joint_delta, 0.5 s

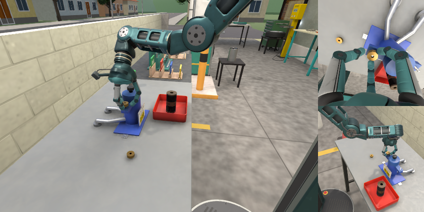R joints -12 32 59 40 -98 82, 512 164 141, 0 0 -100, 40 -91 -1, 35, tips 0 -25 152, 23 13 152, -22 13 153. Torso joints 839. Base. Camera 26 518 461, 57 -65 -49, -75 -66 1

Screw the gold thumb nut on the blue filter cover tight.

R503493516491441440500t500501500i500500500m500500500 B500500500
